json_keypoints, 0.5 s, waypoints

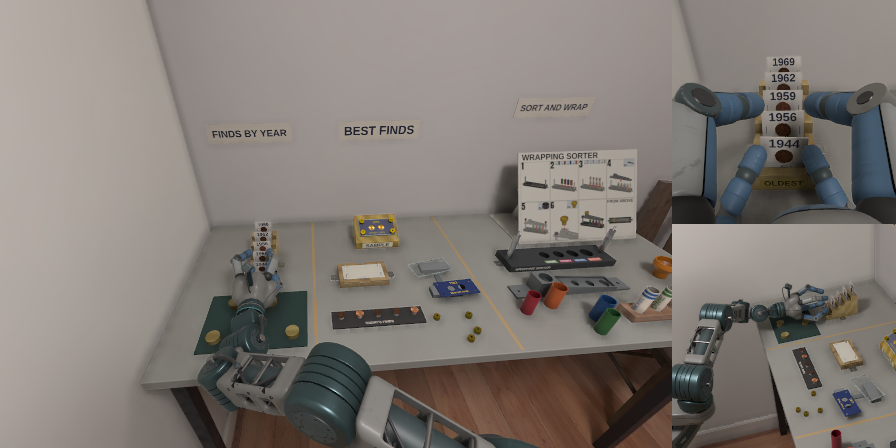R 474 664 874, 84 54 -2, 36 -59 -72, 56, tips 0 -37 157, 37 0 157, 0 38 157, -38 0 157. Base. Camera 19 203 1398, 75 38 -55, 45 -89 0
{"arm": {"points": [372.7, 599.5, 876.0, 460.1, 686.4, 901.1, 487.5, 641.8, 846.7], "thumb": [0.0, -37.1, 157.3], "index": [37.5, 0.0, 157.4], "middle": [0.0, 37.5, 157.4], "ring": [-37.7, 0.0, 157.4]}, "base": [0.0, 0.0, 0.000]}

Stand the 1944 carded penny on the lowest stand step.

{"arm": {"points": [372.5, 599.3, 875.3, 458.8, 687.8, 902.4, 488.2, 640.2, 844.4], "thumb": [0.0, -41.0, 157.3], "index": [41.5, 0.0, 157.4], "middle": [0.0, 39.0, 156.6], "ring": [-38.3, 0.0, 156.5]}, "base": [0.1, 0.0, 0.001]}
